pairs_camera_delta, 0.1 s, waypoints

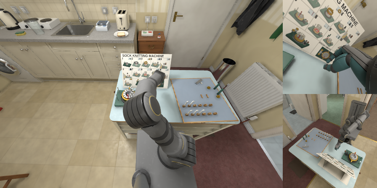R 114 -74 744, -1 58 82, 31 -77 55, 1, tips 13 29 105, 13 49 105, 6 36 62. Base. Camera 698, 0 -59 -81

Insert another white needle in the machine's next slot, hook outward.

position x=+88 y=+20 z=-15 rotation rx=+0.2 ry=+26.4 rz=+34.6 grip=-1 thumb thumb_x=+0 thumb_y=+1 thumb_z=-1 index index_x=+0 index_y=+0 index_z=+0 middle middle_x=+0 middle_y=+0 middle_z=+0 | base forward=+0 left=+1 turn_left=+0.0
